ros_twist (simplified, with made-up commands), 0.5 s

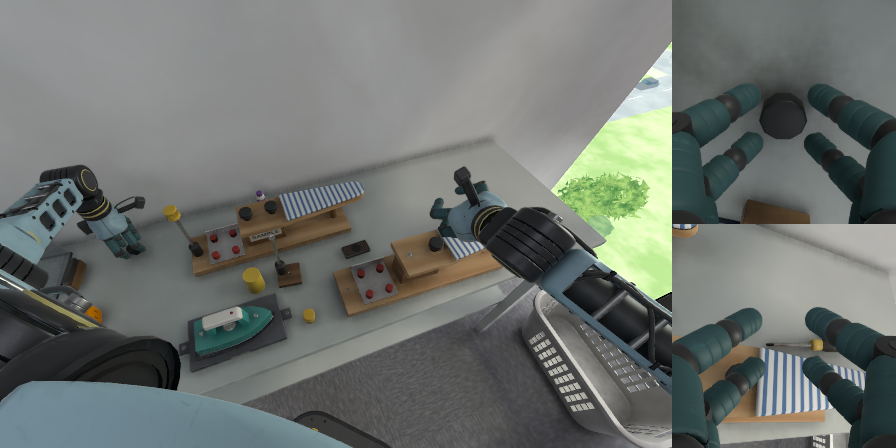R 554 -30 1051, 75 32 -59, 62 -67 42, 26, tips 19 -21 131, 19 21 131, -19 21 131, -19 -21 131. L 309 690 833, 0 -1 -100, -50 -86 0, 28, tips 19 22 131, 19 -22 131, -19 -22 131, -19 22 131. Base. Head 23 52. Camera 122 32 1468, 57 24 -79, 39 -92 0

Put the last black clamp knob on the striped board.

right_twist: {linear: {x: 0.000, y: 0.000, z: 0.000}, angular: {x: 0.00, y: 0.00, z: 0.00}}
right_gripper: {position: 0.025}
right_thumb: {thumb_x: 0.000, thumb_y: 0.000, thumb_z: 0.000}
right_index: {index_x: 0.000, index_y: 0.000, index_z: 0.000}
right_middle: {middle_x: 0.000, middle_y: 0.000, middle_z: 0.000}
right_ring: {ring_x: 0.000, ring_y: 0.000, ring_z: 0.000}
left_twist: {linear: {x: 0.000, y: 0.001, z: -0.007}, angular: {x: 0.00, y: 0.00, z: 0.00}}
left_gripper: {position: 0.008}
left_thumb: {thumb_x: 0.000, thumb_y: -0.018, thumb_z: 0.000}
left_index: {index_x: 0.000, index_y: 0.014, index_z: 0.000}
left_middle: {middle_x: 0.000, middle_y: 0.017, middle_z: 0.000}
left_ring: {ring_x: 0.000, ring_y: -0.014, ring_z: 0.000}
cmd_vel: {linear: {x: 0.000, y: 0.000}, angular: {z: 0.000}}
head: {pan: 0.00, tilt: 0.00}
